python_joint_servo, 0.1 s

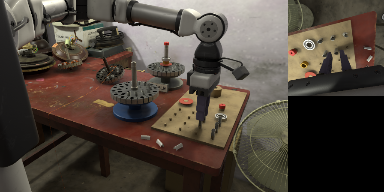R joints -15 94 97 112 89 82 5, 584 -300 54, 0 1 -100, -98 22 0, 22. Torso joints 589. Base. Camera 9 -319 354, 87 28 -41, 30 -95 -1
arm.servo_j([-0.253, 1.641, 1.701, 1.963, 1.555, 1.430, 0.086])
arm.gripper.move(0.022)
torso.move(0.589)
base.move(0.000, 0.000, 0.000)

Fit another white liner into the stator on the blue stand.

arm.servo_j([-0.263, 1.626, 1.717, 1.971, 1.579, 1.408, 0.085])
arm.gripper.move(0.008)
